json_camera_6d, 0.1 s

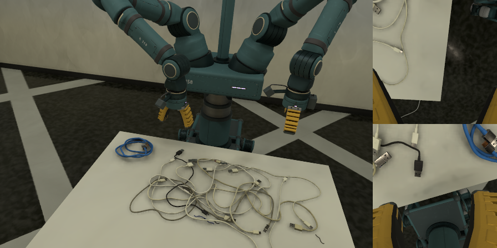R -37 -10 940, -3 85 53, -92 -23 31, 67. L 328 -2 867, -4 85 53, 32 -50 81, 87. Camera 611, 3 -84 -53
{"right": {"position": [-0.037, -0.010, 0.940], "rotation": [-0.387, 0.480, -0.787, -0.921, -0.233, 0.312], "gripper": 0.067}, "left": {"position": [0.328, -0.002, 0.867], "rotation": [-0.948, -0.198, 0.249, 0.316, -0.496, 0.808], "gripper": 0.087}}

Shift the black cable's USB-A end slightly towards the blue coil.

{"right": {"position": [-0.043, -0.048, 0.937], "rotation": [-0.297, 0.500, -0.814, -0.954, -0.186, 0.235], "gripper": 0.079}, "left": {"position": [0.328, -0.002, 0.867], "rotation": [-0.948, -0.198, 0.250, 0.317, -0.496, 0.809], "gripper": 0.087}}
